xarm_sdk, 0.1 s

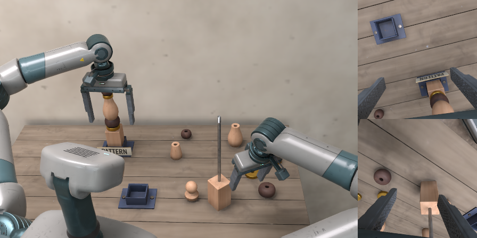R 541 -224 162, 29 25 -92, -66 75 -1, 81. L 630 250 236, 0 0 -100, -17 99 0, 128. Base. Camera -401 -394 1075, 76 30 -58, 33 -94 -5
right.set_servo_cartesian([541.1, -224.0, 161.9, -179.7, 22.4, -138.9])
right.set_gripper_position(536)
left.set_servo_cartesian([629.8, 250.2, 236.3, -179.9, 0.0, -170.3])
left.set_gripper_position(850)
base.move(0.0, 0.0, 0.0)

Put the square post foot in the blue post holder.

right.set_servo_cartesian([540.0, -192.2, 134.5, -180.1, 28.4, -128.0])
left.set_servo_cartesian([629.6, 250.3, 236.4, -179.8, 0.0, -170.3])
base.move(-0.1, -0.1, 0.0)
